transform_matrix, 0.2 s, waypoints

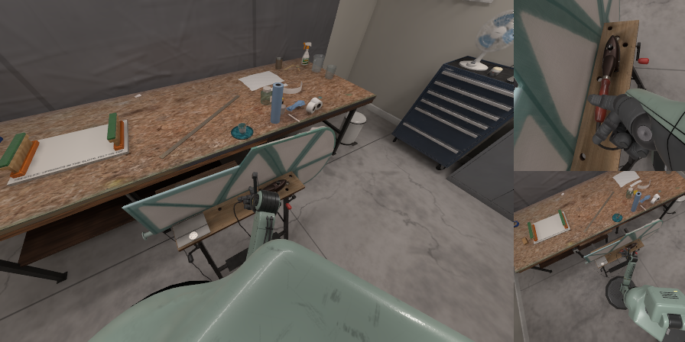R 350 -384 897, 83 19 -52, -30 -63 -71, 0, tips 69 101 108, 21 69 152, 8 52 90, -13 48 80. Base. Head -60 50. Camera 69 -66 1604, 32 -55 -77, -86 -51 0
matrix: 0.464 -0.300 0.833 0.350 -0.750 -0.634 0.190 -0.384 0.472 -0.713 -0.519 0.897; gripper: 0.000; thumb: 0.069 0.101 0.108; index: 0.021 0.069 0.152; middle: 0.008 0.052 0.090; ring: -0.013 0.048 0.080
base: 0.000 0.000 0.000
head: -1.041 0.878

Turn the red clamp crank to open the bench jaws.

matrix: 0.339 -0.375 0.863 0.324 -0.837 -0.539 0.094 -0.409 0.430 -0.754 -0.497 0.882; thumb: 0.038 0.055 0.097; index: 0.016 0.066 0.150; ring: -0.014 0.048 0.080
base: 0.000 0.000 -0.001
head: -1.039 0.878
